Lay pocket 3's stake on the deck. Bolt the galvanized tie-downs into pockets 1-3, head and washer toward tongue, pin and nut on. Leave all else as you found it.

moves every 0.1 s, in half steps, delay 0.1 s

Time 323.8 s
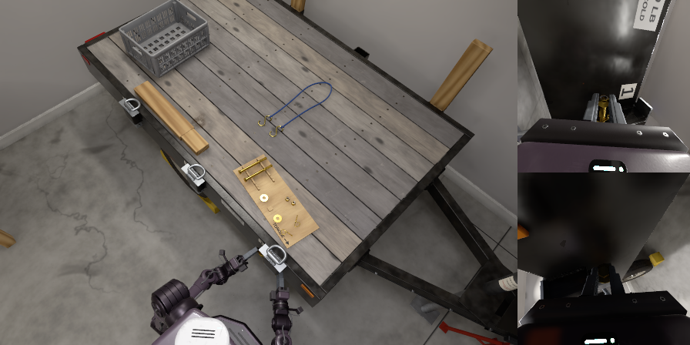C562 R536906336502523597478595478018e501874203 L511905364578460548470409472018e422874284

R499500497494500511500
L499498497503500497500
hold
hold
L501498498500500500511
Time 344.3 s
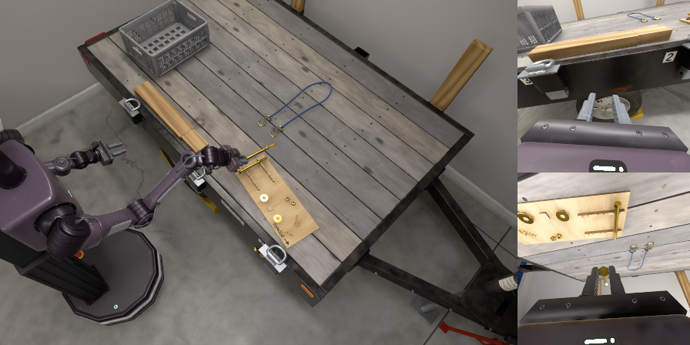C562 R496824437560571538446500584018e395818371 L344875483568541560557521421030e235820406

R498482499e495474502 L499484497e506480502
hold
R499498497
hold
hold
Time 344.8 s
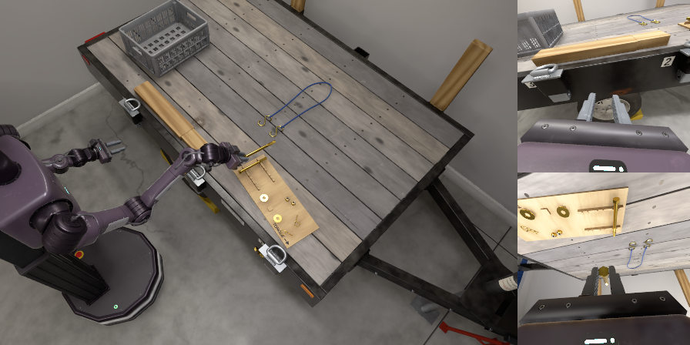C562 R496821437559571538446500584018e394813372 L344872483568541560557521421030e235815406

hold
Le499500510
Le493496525
L501498498e490494535
R501496498501500498500 L502498501500500500519e491494537
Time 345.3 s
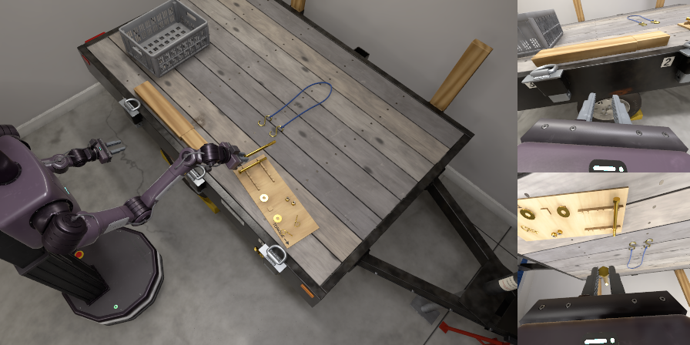C562 R496820437560571538446500584018e394813371 L344871483568541560557521421030e234814408

R502496501500502494500 L509498503496500505500e500500532
R504496501496502486500 L521496505492502510500
R507498505492504474500 L544492513485504520500
R512494508490506463500 L562490522479506531500
R512494513487506453500 L576488526474506538500
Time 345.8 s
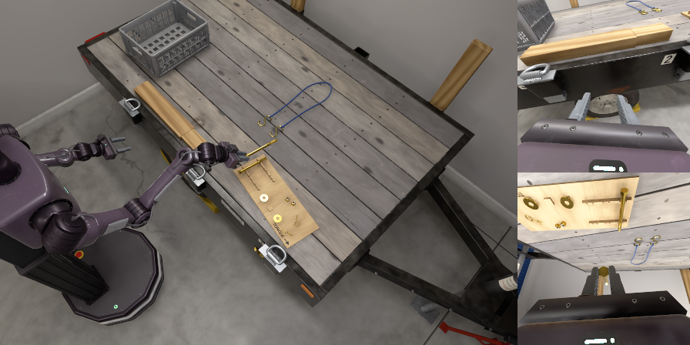C562 R497820438571563533449512585018e394815370 L352871486564554554553520417049e236816417

R512492513485504446500e502514475 L583488529468508542500
R506490506485502446500e504516472 L584486531468508544500e668566552
R496490499485500446500e500518470 L582484533470506545500e713556527
R486490493485498446500e497520465 L581480528470506545500e737526519
R477488486485496446500e498522457 L583478524468508542500
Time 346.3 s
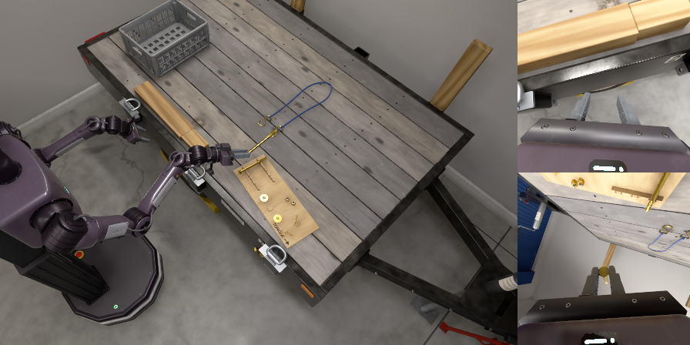C562 R498819441594524524467547582018e393819362 L375868495538588530541514410049e274831432

R470486483485492446500e500520451 L584478521469510540500
R460486480484488443500e502520439 L576478520474510538500
R453488477482484441500e507516431 L563478520477506534500
R445488475481478440500 L543482515483504526500
R440488473480474442500 L525488509490502516500
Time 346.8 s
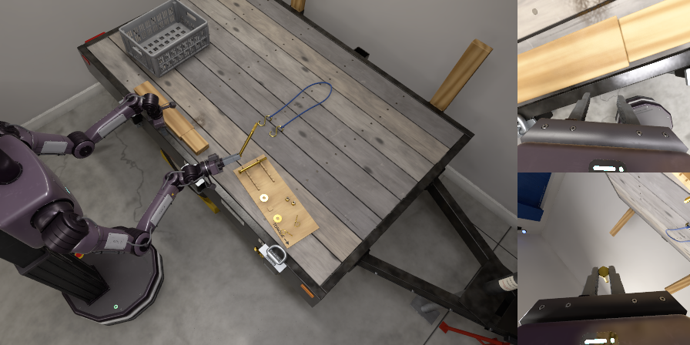C562 R488816436591478536490571570018e393826346 L396863502505600503531502405049e322816446

R432492470481470445500 L509494503495500507500
R426492468482464447500
R423494465482460449500
R421498464480456453500e541456413
R421500464483452458500e545446420
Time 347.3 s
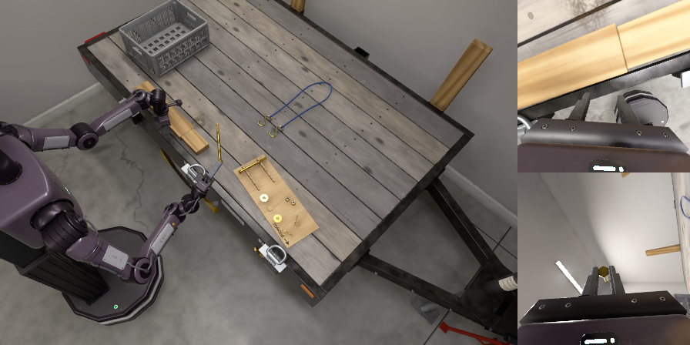C562 R468816427553449568509583555018e399823318 L398862502500600500530500405049e328808451

R422500462483450462500
R428500464485454469500
R438498470489460477500
R456498480493470485500
R474496489495482490500
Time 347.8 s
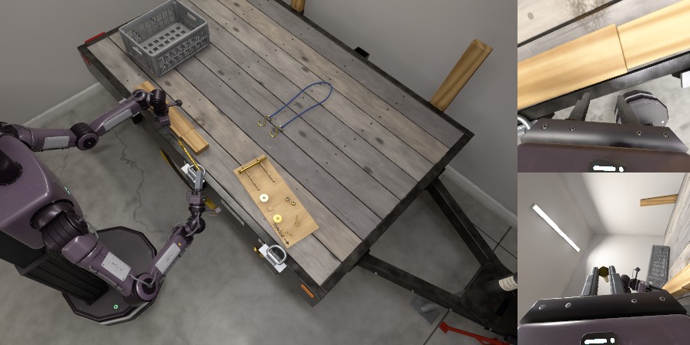C562 R449817418503452588512587547018e409808300 L398862502500600500530500405049e328808451

R489494494498492495500
R496494499
hold
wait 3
R497496501 L496498499
R495496502 L494498500
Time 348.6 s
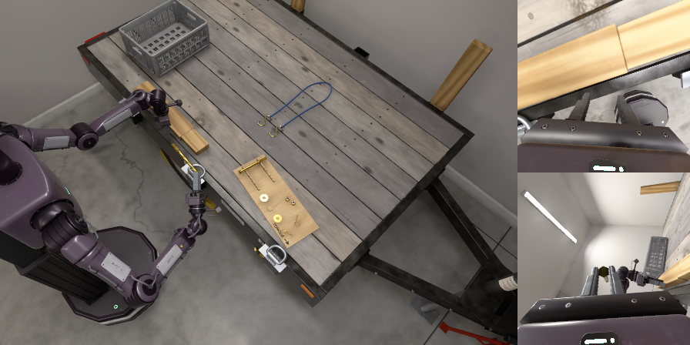C562 R447817417497454589512588546018e411805298 L398862502500600500530500405049e328808451

R495496502
hold
hold
hold
B500497500
B502492500
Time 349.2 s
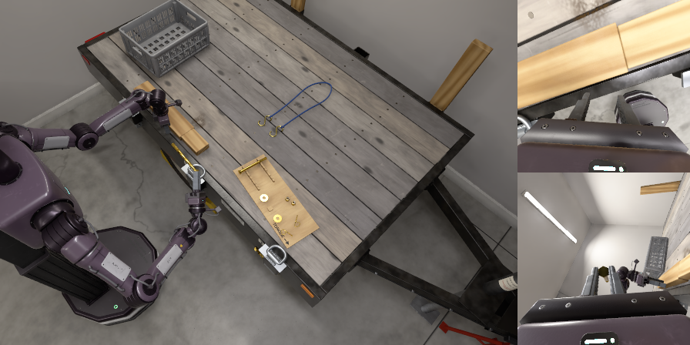C562 R446817417497454589512588546018e411805298 L398862503500600500530500405049e328808451

B503485500
B504479500
B506473500
B507466500
B508461500
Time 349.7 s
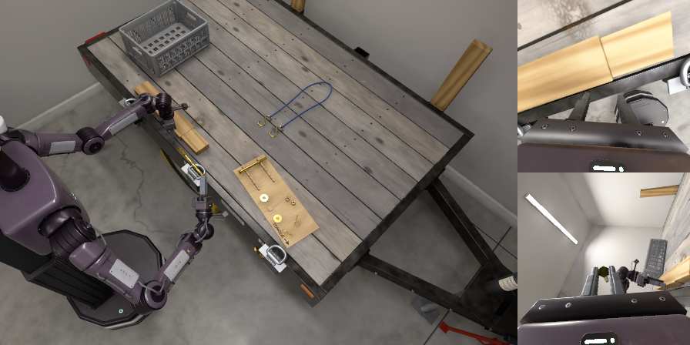C562 R455817411497454589512588546018e418806293 L407862496500600500530500405049e335808446

B509456500
B510452499
B510448499
B511445500
R496496499502500501500 B512441500
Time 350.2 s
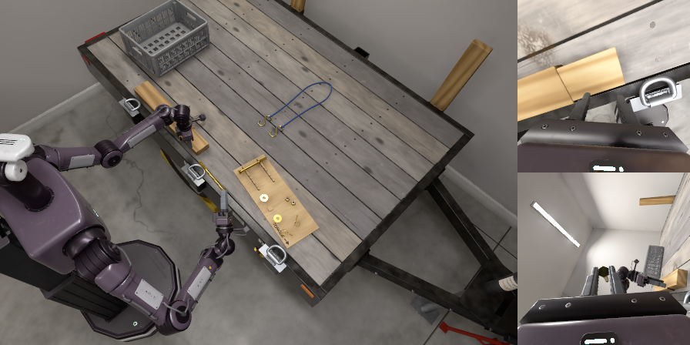C562 R478817395497454589512588546018e439805277 L429862480500600500530500405049e356808431

B512438500
L499498497 B512437499
B513436499
B513436500
B513436500
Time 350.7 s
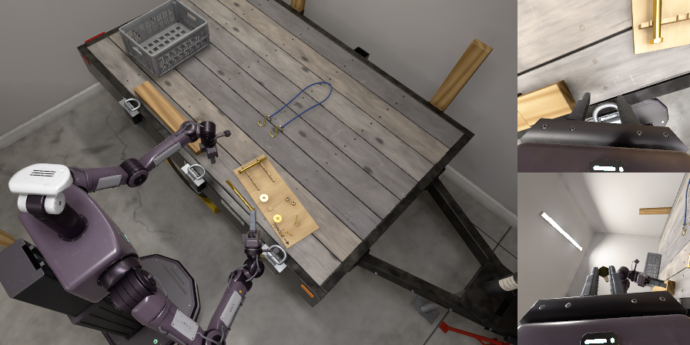C562 R507817373497454589512588546018e468806256 L459862459500600500530500405049e385808410

B513437500
B513439500
B512441500
B511443499
B510447500
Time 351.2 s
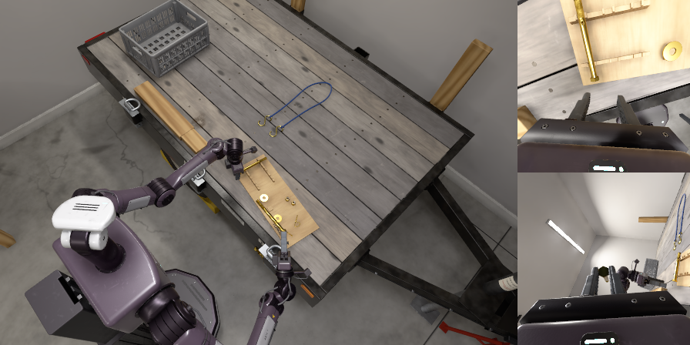C562 R535817353497454589512588546018e497806235 L487862438500600500530500405049e414808389

B510452500
B509456500
B508461500
B507467500
B506472500
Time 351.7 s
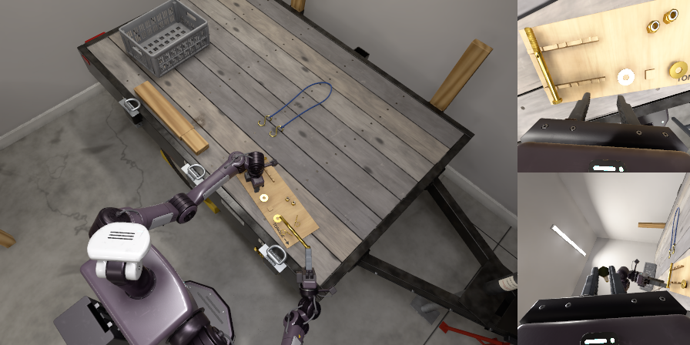C562 R556817338497454589512588546018e518806219 L508862423500600500530500405049e436808373

B504478500
B503485500
B502491499
hold
hold
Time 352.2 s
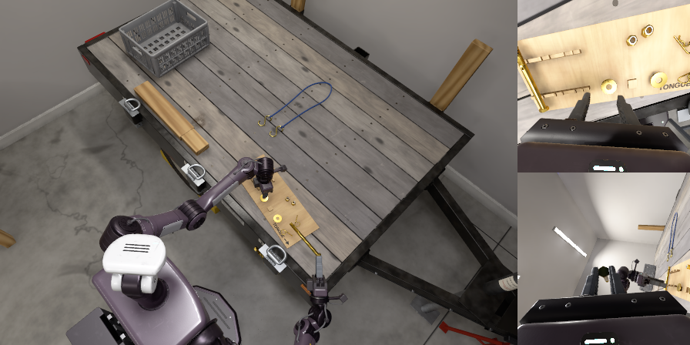C562 R564817332497454589512588546018e527806213 L516862417500600500530500405049e445808366

hold
hold
hold
hold
hold
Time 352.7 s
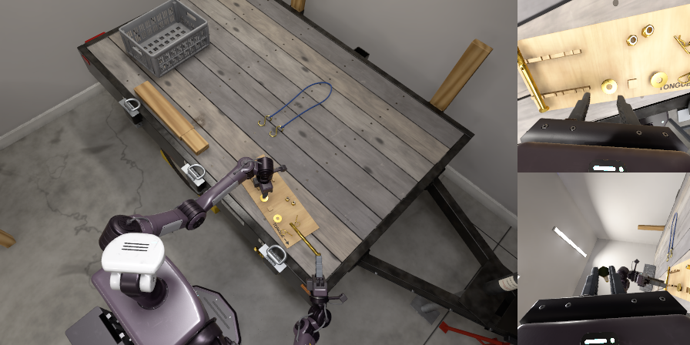C562 R564817332498454589512588546018e527806213 L516862417500600500530500405049e445808366

hold
L497506497
L500516494
L503532491
L506542487
L503542491
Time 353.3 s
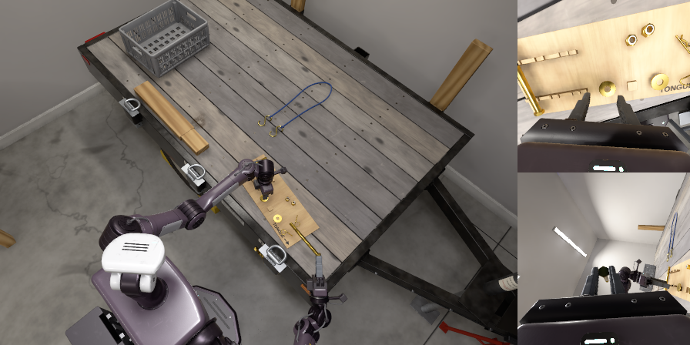C562 R563817332498454589512588546018e527806213 L517866416500600500530500405049e445808367

L499536496
L499528497
L499518497
L496506499
hold
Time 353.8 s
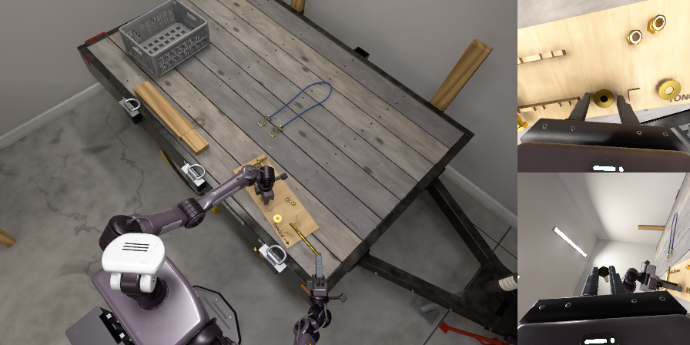C562 R564817332497454589512588546018e527806213 L518876415500600500530500405049e444808368

L496498499
hold
L496498499500500500485
hold
hold
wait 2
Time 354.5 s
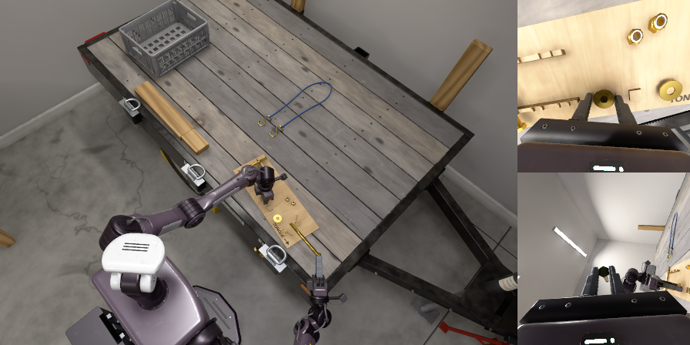C562 R564817332498454589512588546018e527806213 L518876415500600500530500405037e444808368

L498498499500500500495
hold
hold
hold
L496490499
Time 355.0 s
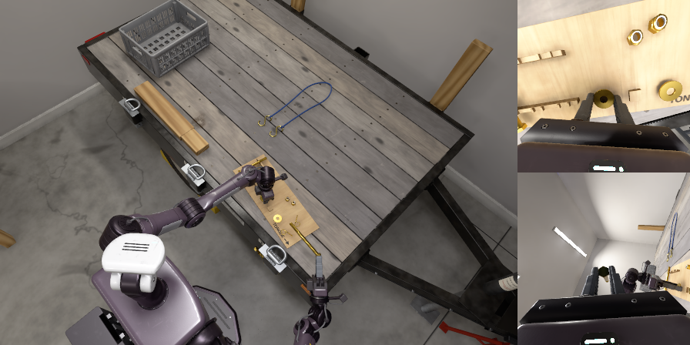C562 R564817332497454589512588546018e527806213 L518876415500600500530500405037e444808368

L496480499
L496468499
L497462497
L497466497
L496478499
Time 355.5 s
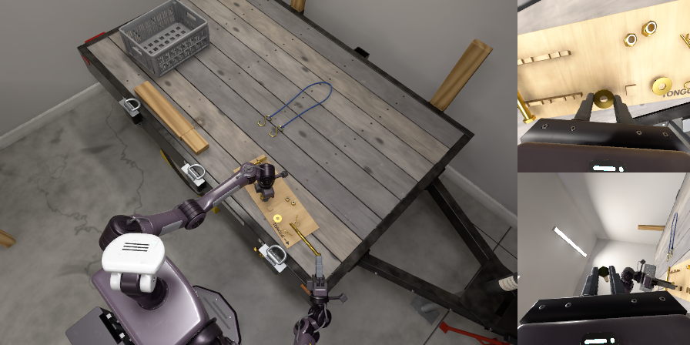C562 R563817332497454589512588546018e527806213 L518869415500600500530500405037e445808367

L496488501
hold
hold
hold
R491500507500498500500 L504494501502502494500
R485504518502494501500 L509486503506504489500
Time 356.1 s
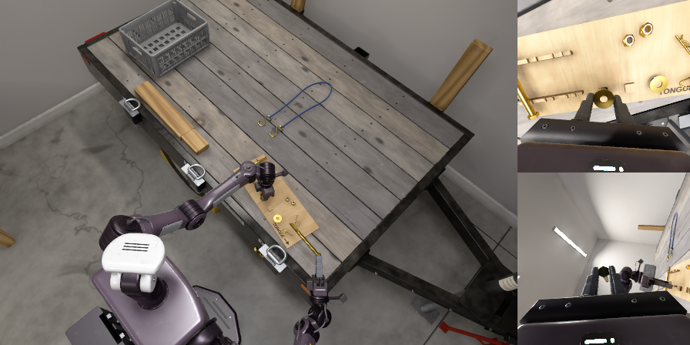C562 R564817332498454589512588546018e527806213 L518867415500600500530500405037e445809366

R476508534501488503500 L520476509512508479500
R464510549499484502500 L530466512517514468500
R450512563500478500500 L532454511522520461500
R443514571500472500500 L530444504526524456500
R447512566500474500500 L520440490531528454500
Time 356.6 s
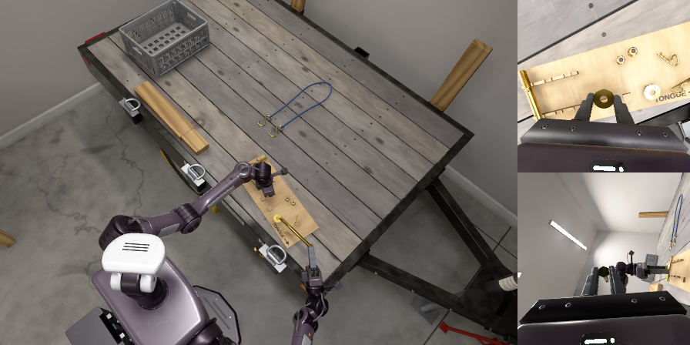C562 R556820343486454588505588547018e528810221 L525860417524596512520507402037e439815364

R456508554500478500500 L505438474533532454500
R467502535500484500500 L492438461533538459500
R480500521500492500500 L485438452533540461500
R490500509500496500500 L476438447532542462500
L472438441533546465500
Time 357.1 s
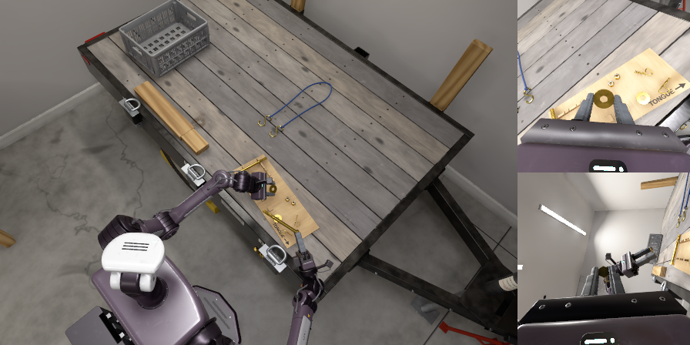C562 R546823356470454584497588547018e530812234 L526843410566572524497534406037e415826361

L469440438532548469500
L467442438529550470500
L463442436527552471500
L460444431526552473500
L459446431522554474500
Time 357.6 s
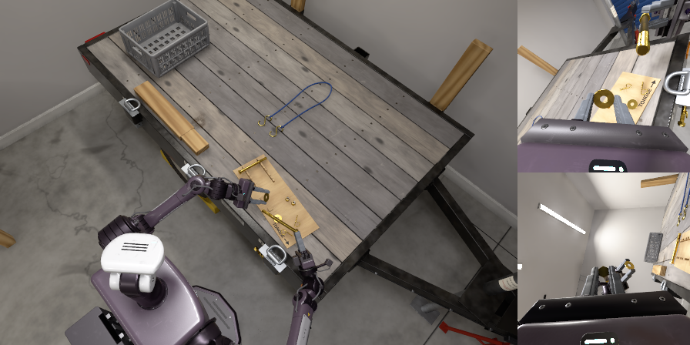C562 R545823357469454583497588547018e531812235 L516825390591541500470567432037e390827360

L460448433519554477500
L463454443515546480500
L469464455512538485500
L479476469508526490500
L487484483505516493500
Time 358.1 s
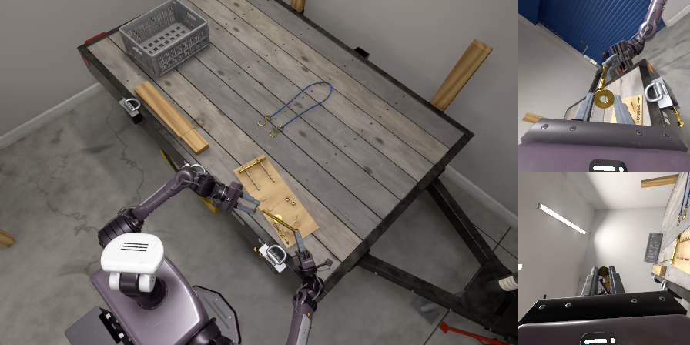C562 R545823357469454583497588547018e531812235 L507814375591526467461581457037e384823364

L494492492
hold
L498500499500500500500
hold
L498498499
hold
R499498497
R499498496 L501498498
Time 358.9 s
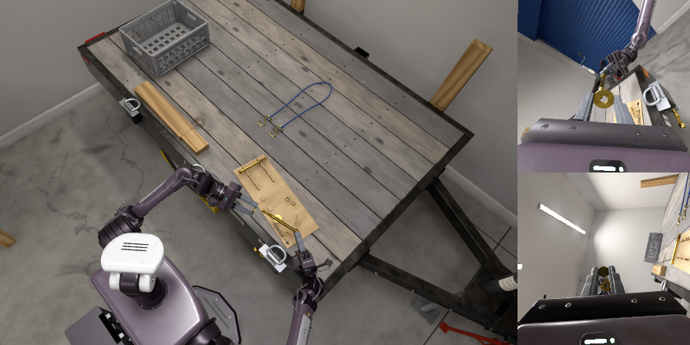C562 R545823357469454583497588547018e530812235 L506812373589525461460583462037e384822366

hold
hold
hold
L506500500500504500500
L516502501500506500500
